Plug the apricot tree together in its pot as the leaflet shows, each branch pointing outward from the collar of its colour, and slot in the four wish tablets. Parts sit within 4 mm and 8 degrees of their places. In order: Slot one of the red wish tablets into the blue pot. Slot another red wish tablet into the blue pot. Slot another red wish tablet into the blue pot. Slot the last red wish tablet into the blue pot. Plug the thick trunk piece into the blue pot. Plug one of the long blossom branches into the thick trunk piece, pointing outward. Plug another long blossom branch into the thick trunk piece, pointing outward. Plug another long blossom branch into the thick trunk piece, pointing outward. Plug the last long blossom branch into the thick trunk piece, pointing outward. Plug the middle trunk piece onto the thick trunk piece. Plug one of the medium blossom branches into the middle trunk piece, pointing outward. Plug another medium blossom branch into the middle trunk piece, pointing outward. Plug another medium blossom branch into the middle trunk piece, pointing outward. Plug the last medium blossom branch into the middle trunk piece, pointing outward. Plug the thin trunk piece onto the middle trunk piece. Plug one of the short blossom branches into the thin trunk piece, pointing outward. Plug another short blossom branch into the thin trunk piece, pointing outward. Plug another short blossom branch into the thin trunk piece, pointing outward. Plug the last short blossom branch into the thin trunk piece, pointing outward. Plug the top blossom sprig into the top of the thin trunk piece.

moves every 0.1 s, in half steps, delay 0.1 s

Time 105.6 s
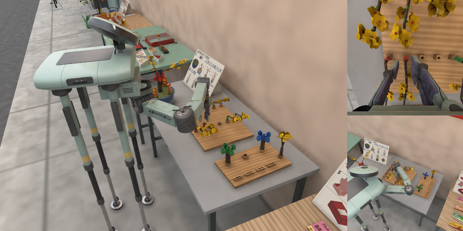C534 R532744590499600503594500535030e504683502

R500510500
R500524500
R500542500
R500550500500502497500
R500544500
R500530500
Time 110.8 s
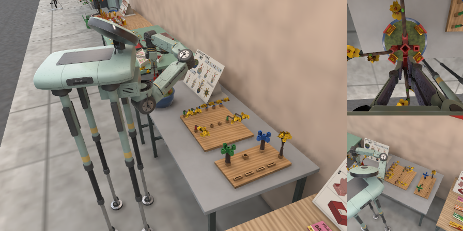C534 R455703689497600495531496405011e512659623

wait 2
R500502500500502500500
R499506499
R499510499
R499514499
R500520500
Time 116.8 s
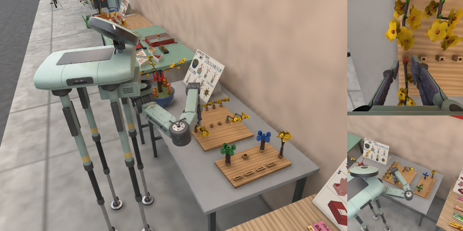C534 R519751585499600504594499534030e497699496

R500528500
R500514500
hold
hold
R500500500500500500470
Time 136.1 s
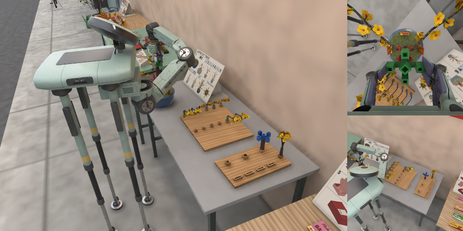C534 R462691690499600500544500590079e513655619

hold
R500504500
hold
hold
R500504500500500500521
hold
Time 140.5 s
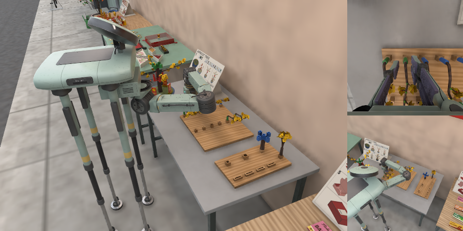C534 R516750635499600503594500534030e533688544

R500530500501500499500
R499514499
hold
R500500500
R500500500500500500470
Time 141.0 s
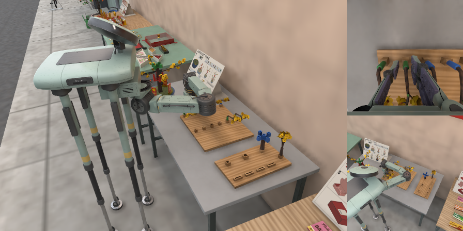C534 R516755634500600503594499534030e533690544

hold
R500500500
hold
hold
hold
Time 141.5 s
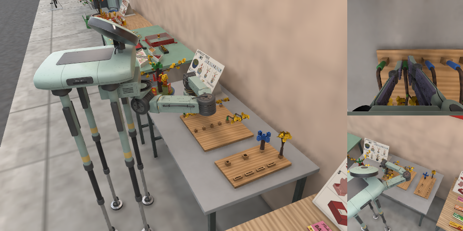C534 R516755635500600503594499534012e533690544

hold
hold
hold
hold
R500490500
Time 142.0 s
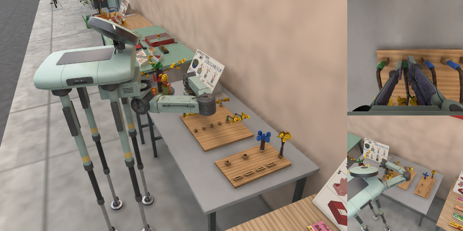C534 R516755635500600503594499533011e533690544

R500478500
R500466500
R497458500500498500500
R490448507499490501500
R479436519497480500500
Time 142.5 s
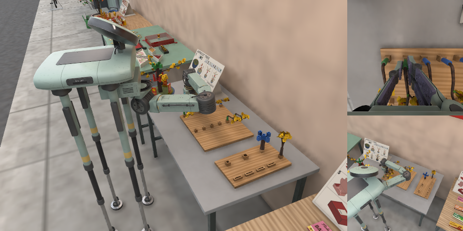C534 R515746635499600503593500536011e533686544

R464424537497462500500
R452414551497446500500e512466582
R451410564496432499500
R453408574496424499500
R455408580496420499500
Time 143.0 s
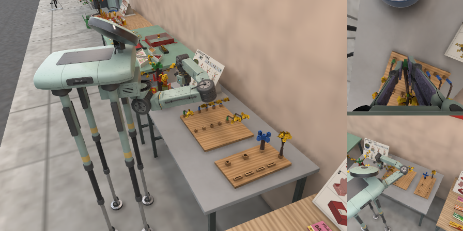C534 R504724648500600500565500576011e536676565

R455410580499420499500e487448605
R453410580500420497500e475436596
R451410578500422497500e471446595
R451414575501422499500e470464596
R450416577501422499500e466474598
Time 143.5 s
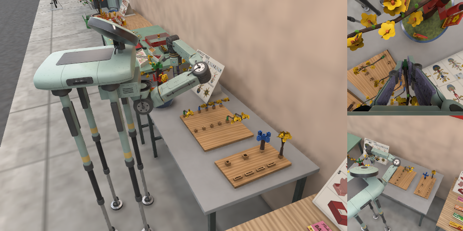C534 R492701669501600499499501600011e530663591

R446416578501420499500
R438418577501420499500
R433424577501416499500
R427436574501418499500
R428454567500424500500
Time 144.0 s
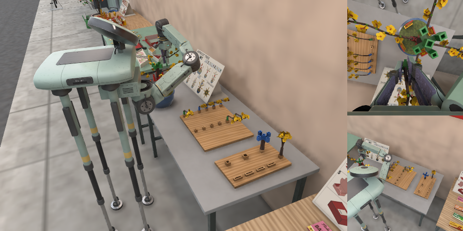C534 R476681688501600500432501574011e516657617

R435472554499436499500
R456494536499458499500
R473506519500476500500
R490508507501490501500
hold
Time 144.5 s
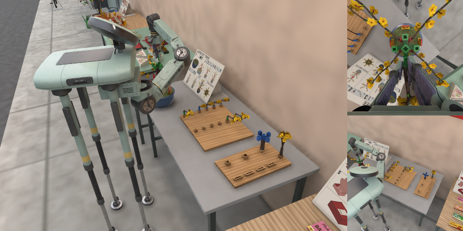C534 R465678697501600500411501546011e507657628

hold
hold
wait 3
R501504501
R501508501500502497500
R501512501
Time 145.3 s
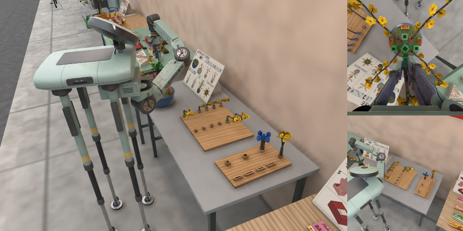C534 R465679697502600500411502547011e507657628

R500514500
R500518500
R500522500
R500524500
R500522500
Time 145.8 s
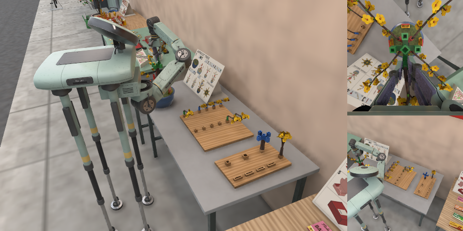C534 R465684697503600500412502547011e509659628

R500514500
hold
hold
R500504500499500501519
hold
R500504500500500500500
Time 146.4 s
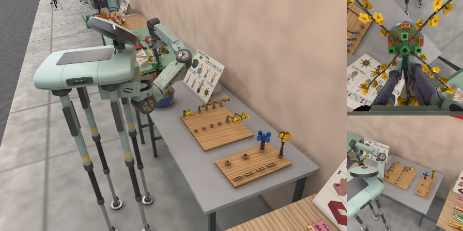C534 R465685697502600500412502547014e509660628

hold
hold
hold
R501494501
R500486500
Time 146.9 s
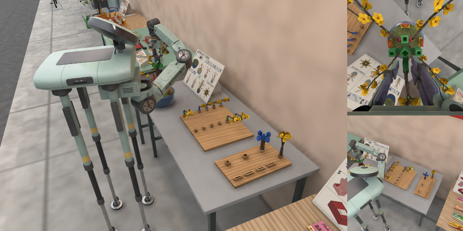C534 R465685697502600500412502547030e509660628

R500474500
R500464500
R499460493500506500500
R494460477501516501500
R500472458501530501500
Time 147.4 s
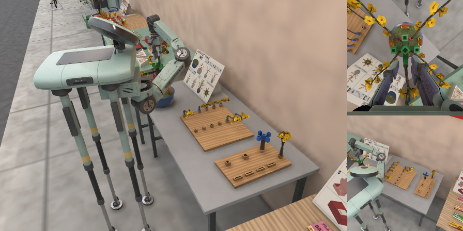C534 R465678696502600500413502549030e507656627

R509490442501546501500
R529518433500562503500
R552546425497574503500
R570568423496580504500
R577580424496584504500
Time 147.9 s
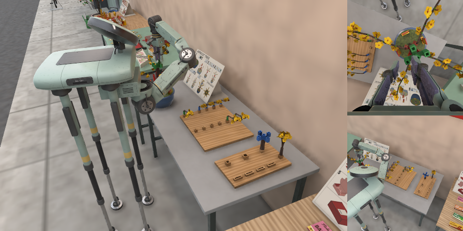C534 R472681680501600500447500585030e520656609

R577586424496586504500
R573586426494582503500
R571590427496584504500
R569592427496584504500
R562590426497582506500
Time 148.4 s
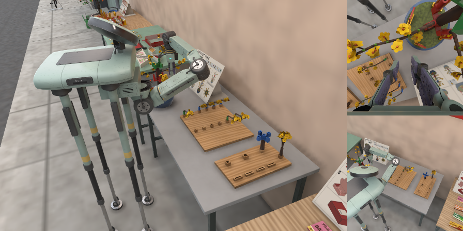C534 R491703661497600498519502598030e532663580

R556594420499582504500
R545596418500580500500
R530598415501578499500
R516596421501572496500
R506594425503566494500
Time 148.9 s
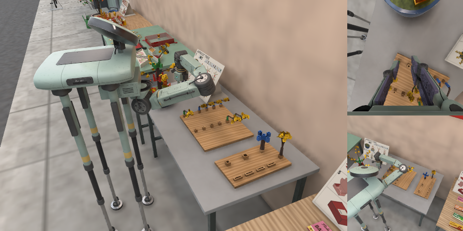C534 R502728640495600502579503561030e532670550

R501574445501548496500
R500554466500528497500
R500532486
R500514497500502500500
hold
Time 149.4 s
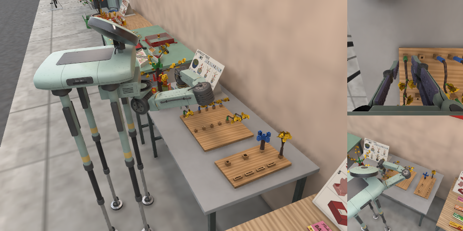C534 R503743630498600503594500535030e530673542

hold
hold
hold
R500510500
R500524500
R499542499500502497500
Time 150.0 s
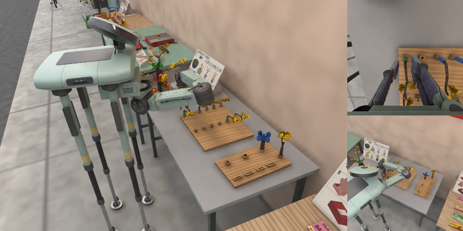C534 R503746630498600503594500535030e530674542

R500550500
R500544500
R500530500
R500514500
hold
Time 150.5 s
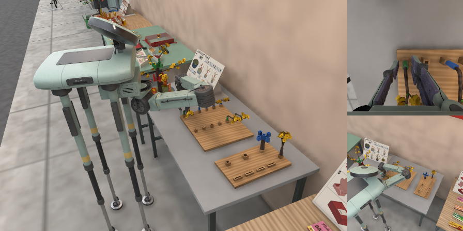C534 R503755630500600503594499534030e532678543

hold
R500500500500500500470
hold
hold
hold
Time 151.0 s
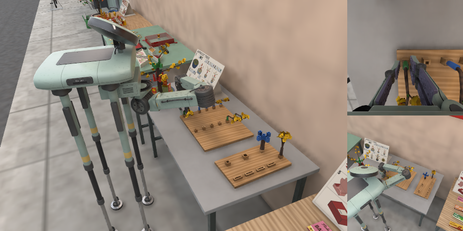C534 R503755630500600503594499534017e532678543

hold
hold
hold
hold
hold
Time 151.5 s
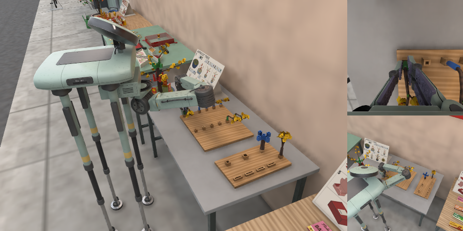C534 R503755630500600503594499534011e532678543

hold
R501490499
R501478499
R500466497
R500456500
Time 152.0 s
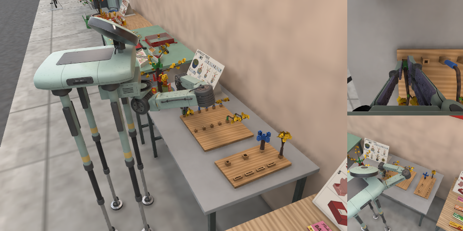C534 R503751630500600504594499534011e531676543

R500440508497510500500
R502422521496522499500
R499402538494538500500e496446550
R500384551493550499500e502454564
R499376558492556500500e509472579
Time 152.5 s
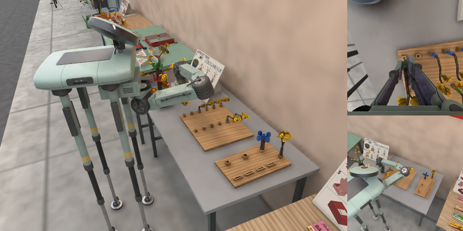C534 R503730636501600500599499510011e530665550

R496376561492560500500e501462582
R489378562493562501500e495460588
R481382565493566501500e485450584
R470386571496572501500e482454592
R455394577497578500500e478462599
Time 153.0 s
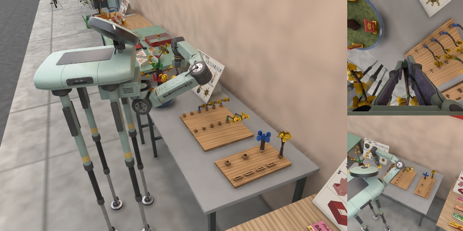C534 R500698653498600494589499455011e528654572

R437410581499586499500e475472605
R422426586499590499500e466472609
R409444587500592497500e464484613
R400456587501592496500e457490615
R396468589501594496500e447492614
